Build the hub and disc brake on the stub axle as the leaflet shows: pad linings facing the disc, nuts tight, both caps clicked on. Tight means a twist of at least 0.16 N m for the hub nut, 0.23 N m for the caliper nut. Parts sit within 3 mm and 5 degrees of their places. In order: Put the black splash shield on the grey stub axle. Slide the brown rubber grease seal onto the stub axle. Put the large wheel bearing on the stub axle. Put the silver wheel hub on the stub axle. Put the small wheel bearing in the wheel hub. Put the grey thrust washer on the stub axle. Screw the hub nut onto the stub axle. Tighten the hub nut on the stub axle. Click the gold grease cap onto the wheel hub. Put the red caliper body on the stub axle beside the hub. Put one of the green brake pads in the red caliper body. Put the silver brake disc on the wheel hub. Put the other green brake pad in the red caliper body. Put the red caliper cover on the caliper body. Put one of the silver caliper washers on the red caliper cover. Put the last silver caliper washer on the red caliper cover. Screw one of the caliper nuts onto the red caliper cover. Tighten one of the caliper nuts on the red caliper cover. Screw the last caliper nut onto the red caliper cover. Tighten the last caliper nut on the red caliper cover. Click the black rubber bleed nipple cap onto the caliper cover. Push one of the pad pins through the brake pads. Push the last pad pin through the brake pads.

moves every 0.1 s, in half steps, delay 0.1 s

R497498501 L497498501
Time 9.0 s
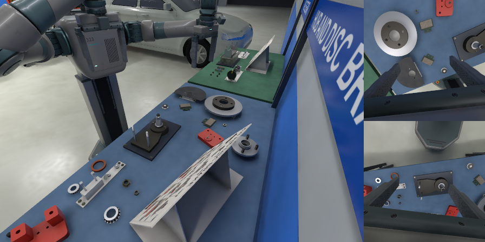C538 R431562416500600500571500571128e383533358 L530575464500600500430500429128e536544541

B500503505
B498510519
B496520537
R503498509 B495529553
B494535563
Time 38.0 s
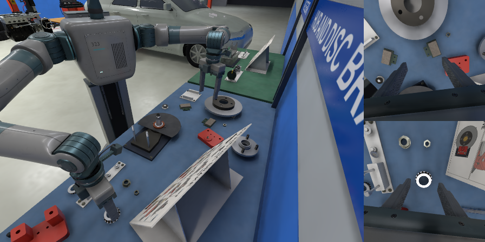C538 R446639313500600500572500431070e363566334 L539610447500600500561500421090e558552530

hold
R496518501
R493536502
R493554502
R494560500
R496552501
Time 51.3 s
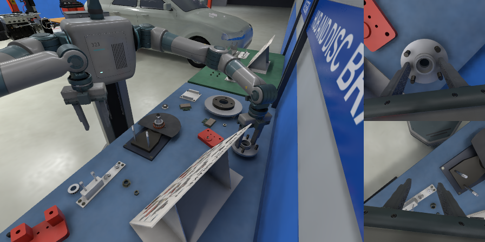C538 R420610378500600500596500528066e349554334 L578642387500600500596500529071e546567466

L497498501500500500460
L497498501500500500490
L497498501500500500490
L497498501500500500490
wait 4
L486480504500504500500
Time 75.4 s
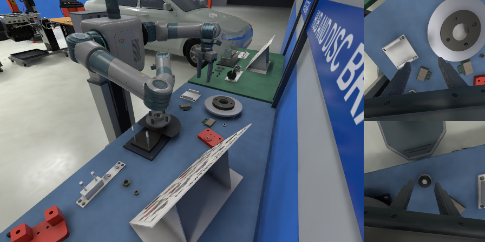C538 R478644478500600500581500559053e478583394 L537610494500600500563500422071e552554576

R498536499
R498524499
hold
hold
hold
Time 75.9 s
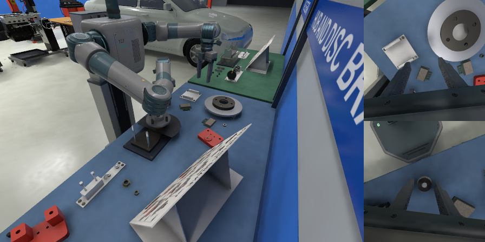C538 R478649478500600500585500552053e477587394 L537610494500600500563500422071e552554576

R498500499500500500460
R498500499500500500460
R498500499500500500462
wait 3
R497478497500502500500
R497456495500504500500
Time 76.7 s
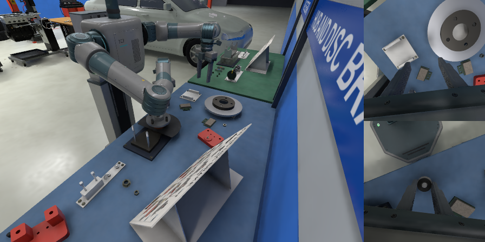C538 R478649478500600500585500552036e477586394 L537610494500600500563500422071e552554576

R497428482501508498500
R496412467500514500500
R494404439500520500500
R493406416500526500500
R494416393500530500500
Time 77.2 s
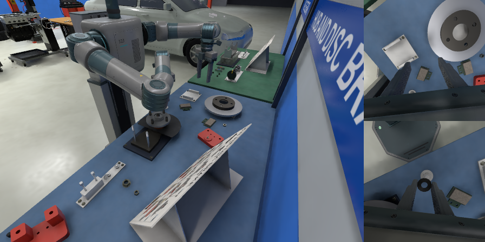C538 R477635472500600500589500545036e475575386 L537610494500600500563500422071e552554576

R493426381500532500500
R491436374499534502500e400442385
R491444369497534501500
R491452367497534501500
R491460367498532499500
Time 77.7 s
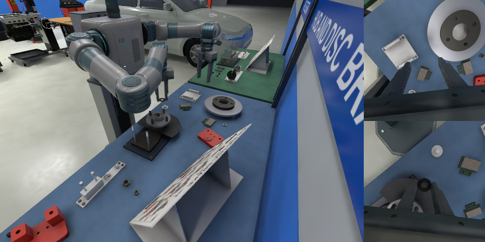C538 R476621449500600501597500525036e456564365 L537610494500600500563500422071e552553576

R493468370498530499500
R492478378500526500500
R493496395500522500500
R493514416498516499500
R496526446498512499500
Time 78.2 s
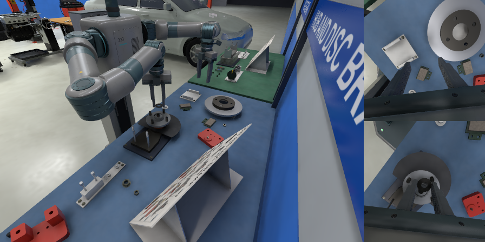C538 R475617425500600501600500506036e433562350 L537610494500600500563500422071e552554576

R496530472
R499522491
R499512497
hold
hold
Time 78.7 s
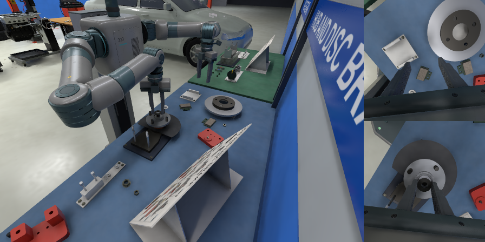C538 R474622420500600500600500502036e429565349 L537610494500600500563500422071e552554576

hold
hold
hold
hold
R499500504
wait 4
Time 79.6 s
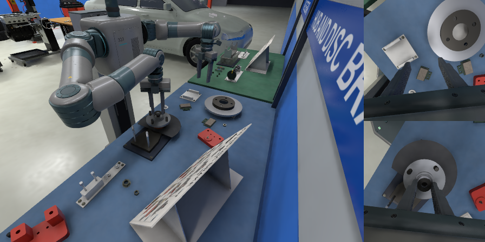C538 R474622420500600500600500502036e429565349 L537610494500600500563500422071e552554576

hold
R497500501
R497504501
R497508501
R497510501
R497512501
R497512501
R498514499
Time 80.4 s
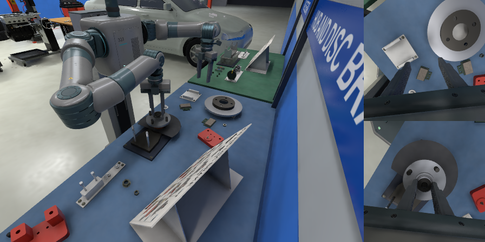C538 R474624420500600500600500502036e429566349 L537610494500600500563500422071e552554576

R498510499
hold
R499502502
hold
hold
R498498499
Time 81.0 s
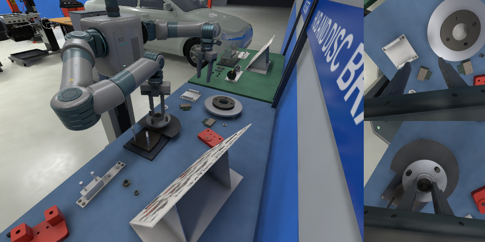C538 R474626420500600500600500502036e429567349 L537610494500600500563500422071e552554576

hold
hold
R497498501
R497498501500500500515
hold
hold
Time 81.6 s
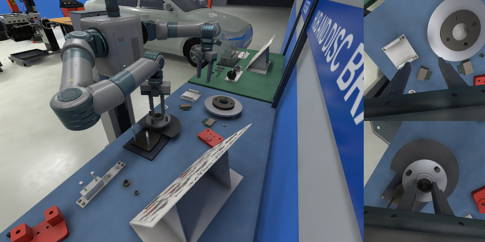C538 R474626420500600500600500502051e428567349 L537610494500600500563500422071e552554576

hold
hold
R499484502
R498464499
R494438486500504500500
R488424465500510500500
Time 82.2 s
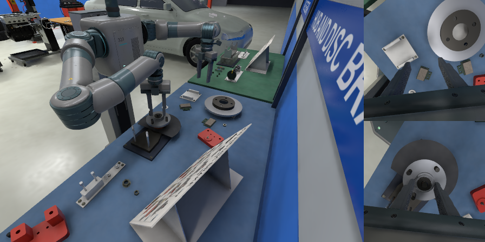C538 R474622419500600500600500502051e429565349 L537610494500600500563500422071e552554576

R477432432500516500500
R468452402500522500491
R460482379500524500500
R459504370500528500500
R458520367500530500500e360500479
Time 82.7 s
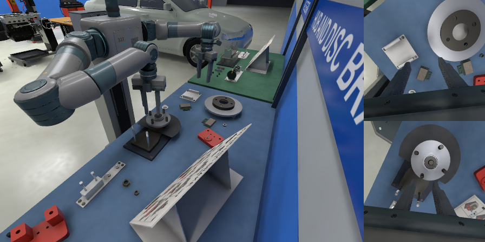C538 R469613401500600501599500489042e408560343 L537610494500600500563500422071e552554576

R458528367500530500500e364500487
R460534368498532499500e374502494
R459536370498532499500e385502500
R457538369497532501500e396500503
R459538370498532499500
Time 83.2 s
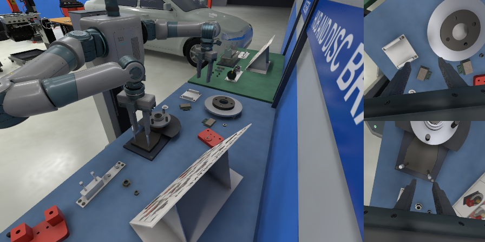C538 R461620376500600501595500468042e383560342 L537610494500600500563500422071e552553576

R459542370498530499500 L499498502
R460544372498530499500
R460550381498526499500
R465552391498524499500
R471556411498518499500
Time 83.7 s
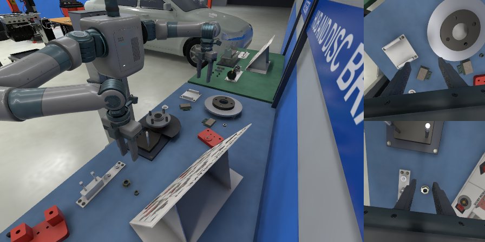C538 R453629351500600501587500450042e368560344 L537610494500600500563500422071e552553576

R477558432498514499500
R485552455497510501500
R491544476
R496528492498504499500
R498516499
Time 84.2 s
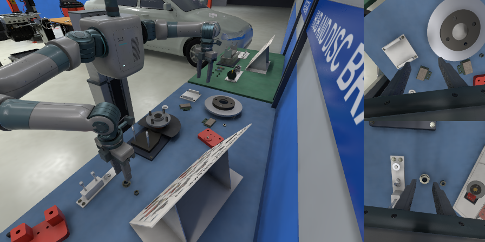C538 R450639342500600501583501444042e366562344 L537610494500600500563500422071e552553576

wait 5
R501496503
hold
hold
R501514504
R501530504
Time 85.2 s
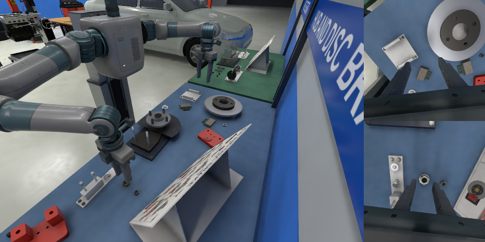C538 R450640341500600500583500444042e365562344 L537610494500600500563500422071e552553576

R499548504
R499552504
R499546502
R499534504
hold
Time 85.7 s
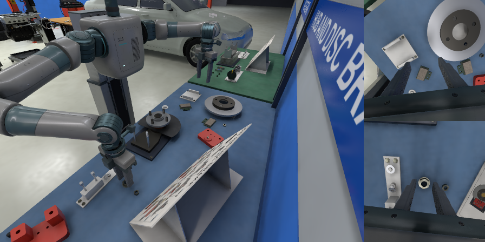C538 R450649342500600500583500444042e367565344 L537610494500600500563500422071e552553576

hold
R499500502
hold
R499498502500500500460
R499498502500500500460
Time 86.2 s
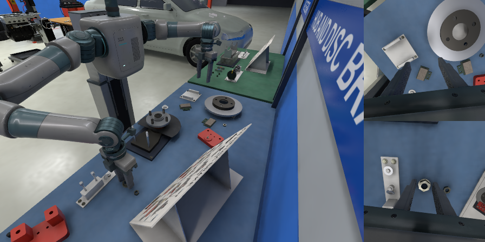C538 R450651342500600500583500444034e367565344 L537610494500600500563500422071e552553576

R499498502500500500466
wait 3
R499476502500494500500
R499450504500488500500
R501414511500474500500
R505388523500460500500
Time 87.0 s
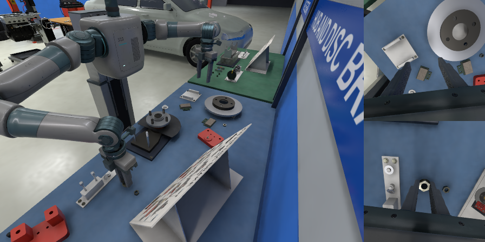C538 R450647342500600500585500447025e366564344 L537610493500600500563500422071e552553576

R513368546500440500500e510470495
R520362569499426502500e526468491
R529376601499414502500
R535398628499406502500
R541430649499400502500
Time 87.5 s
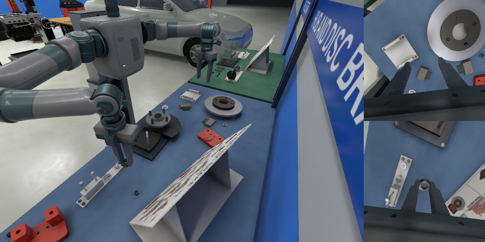C538 R454623353501600500599499487025e371558343 L537610494500600500563500422071e552554576

R546456661502396501500
R548476668502396501500
R549486672502396501500e643512499
R549492672502400501500e659510508
R547496670502404501500e667510517
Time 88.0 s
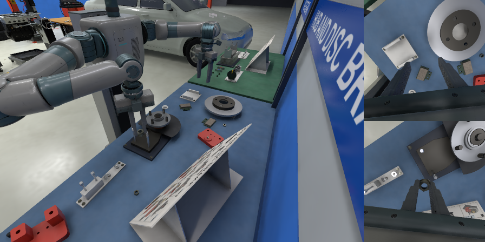C538 R464616384500600499584500554025e394560341 L537610494500600500563500422071e552553576

R543500662502416501500e664512524
R539502649502426501500e661512536
R533506628502442501500
R526510605502456501500
R517518572503470499500
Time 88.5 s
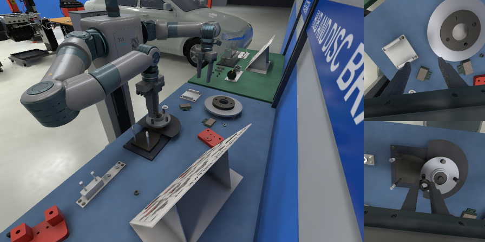C538 R472616413499600500546501589025e424562347 L537610494500600500563500422071e552554576

R509524545501482498500
R504520522
hold
hold
R497500501
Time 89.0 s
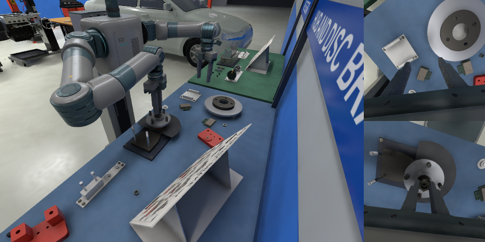C538 R475620420500600500536500593025e430564349 L537610494500600500563500422071e552554576

hold
hold
hold
hold
R498500499
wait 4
R496500499
R496502499
R496506499
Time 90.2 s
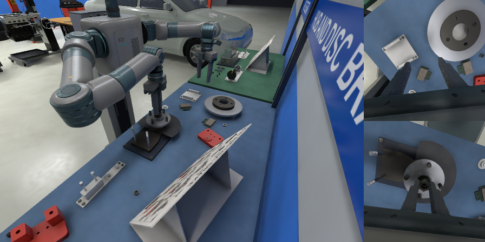C538 R474621420500600500536500593025e429565349 L537610494500600500563500422071e552554576

R497510501
R497512501
R497510501
R497506501
hold
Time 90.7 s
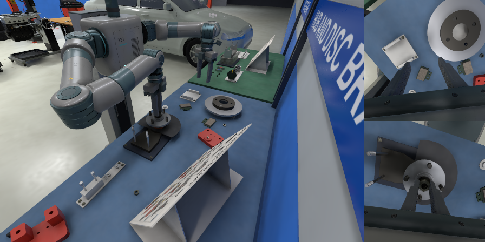C538 R474623420500600500536500593025e429566349 L537610494500600500563500422071e552554576

R498502499
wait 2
R498502499500544500500
R498502499500586500500
R498502499500624500500e498504499
R498502499500640500500
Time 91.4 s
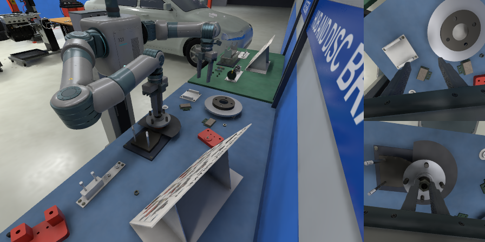C538 R474623420500600500565500576025e429567349 L537610494500600500563500422071e552554576

R498502499500644500500
R498502499500646500500
R496502499500646500500
R496502499500646500500e499506502
R496502499500646500500
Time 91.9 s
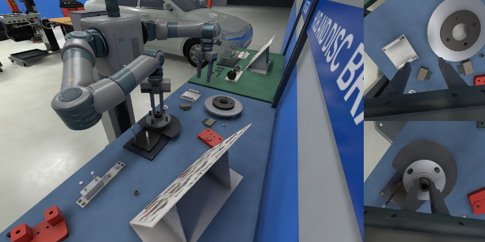C538 R474623420500600500599500490025e429568350 L537610494500600500563500422071e552554576

R496502499500646500500
R496502499500648500500
R496502499500648500500e498502499
R496502499500648500500
R496502501500646500500
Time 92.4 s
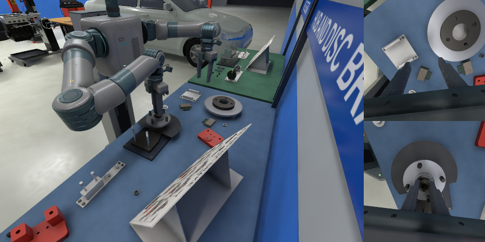C538 R475623420500600500547500412025e429568350 L537610494500600500563500422071e552553576

R496502501500646500500
R494502500500646500500
R494502500500646500500
R494502500500646500500e499508502
R496502501500646500500
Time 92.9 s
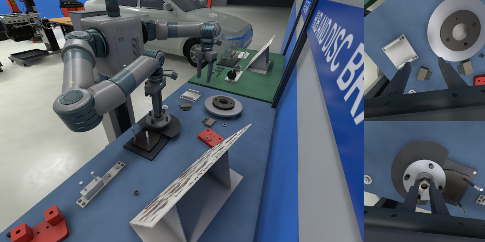C538 R475623420500600500453500412025e429570350 L537610494500600500563500422071e552553576

R496502501500646500500
R495502503500646500500e500506500
R495502503500640500500
R495502503500604500500
hold
